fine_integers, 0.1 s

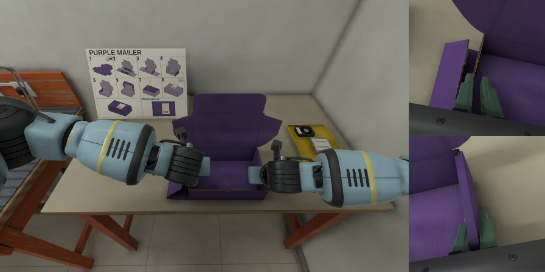R 490 -184 23, 53 -1 -85, 0 -100 1, 9. L 486 43 78, 54 1 -84, -1 -100 -2, 12. Base. Head 0 47. Camera 172 0 556, 68 0 -73, 0 -100 0
49035,-18434,2335,30080,28,8658,891,48629,4349,7773,-29965,304,-8777,1237,0,0,0,-1,8189

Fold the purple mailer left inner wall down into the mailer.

49131,-18599,1823,29894,-11,8896,0,48703,4269,10661,-29968,294,-8708,1237,-2,-6,-1,3,8189
